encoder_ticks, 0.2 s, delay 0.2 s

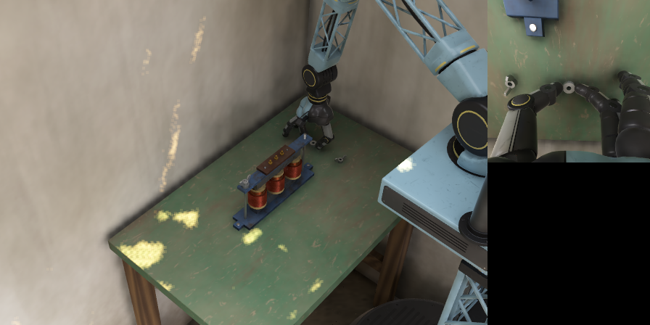R joints 11 61 1 107 -4 12 -11, 644 -105 824, 0 0 -100, 100 7 0, 20, tips 0 -23 176, 30 95 176, 0 21 178, -30 97 176. Torso joints 699. Camera -345 1143 2269, 52 -49 -70, -69 -72 -1
2172,2743,2058,3267,2005,2185,1927,20,0,-23,176,30,95,176,0,21,178,-30,97,176,699

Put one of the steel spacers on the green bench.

2172,2688,2060,3296,2006,2210,1927,34,0,-31,176,30,107,170,0,29,178,-30,108,170,699
